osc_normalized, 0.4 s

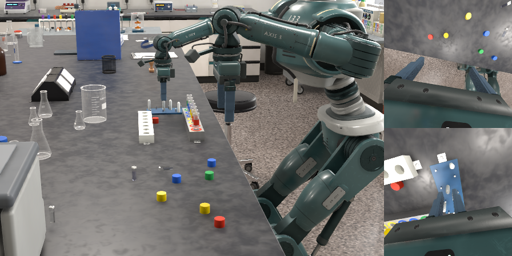R 486 -446 64, -1 0 -100, -1 -100 0, 22. L 387 458 253, 0 -1 -100, -1 -100 1, 110. Base. Camera 600 1770 613, -10 -95 -29, -99 10 0

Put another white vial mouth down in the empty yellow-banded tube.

[0.000, -0.002, -0.098, 0.000, 0.000, 0.000, 0.60, 0.000, 0.000, 0.000, 0.000, 0.000, 0.000, -1.00, 0.000, 0.000, 0.000]
